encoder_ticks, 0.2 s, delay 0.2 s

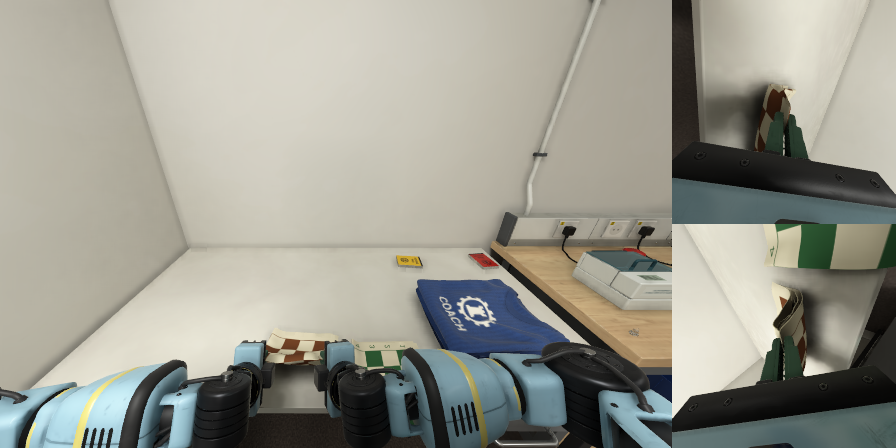R joints 83 22 -97 115 12 -73 6, 481 24 946, 74 31 -59, -62 -1 -78, 4. L joints 79 43 -92 126 11 -86 0, 484 170 944, 78 6 -62, 62 -1 78, 4. Torso joints 486. Base. Head 0 25. Camera 147 0 1442, 91 0 -42, 0 -100 0
2997,2295,948,3351,2187,1217,2119,4,2943,2542,1003,3487,2172,1066,2045,4,486,0,0,2048,2048,2333

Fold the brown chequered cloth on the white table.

2952,2294,917,3374,2085,1189,2153,0,2897,2544,968,3508,2067,1048,2083,4,486,0,0,2048,2048,2335
